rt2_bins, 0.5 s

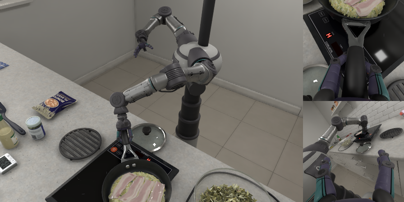R 270 -92 221, 3 100 -7, 91 -5 -41, 83, tips 0 -50 96, 8 49 97, -8 49 97. L 389 444 102, -8 65 -75, 99 13 0, 0, tips 0 3 93, 8 0 95, -8 2 94. Camera 377 1081 797, -10 -78 -61, -99 12 1

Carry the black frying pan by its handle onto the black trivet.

0 128 128 128 128 128 128 0 128 128 128 128 128 128 128 128 128 128 128 152 145 130 128 255 128 124 125 128 131 125 128 132 125
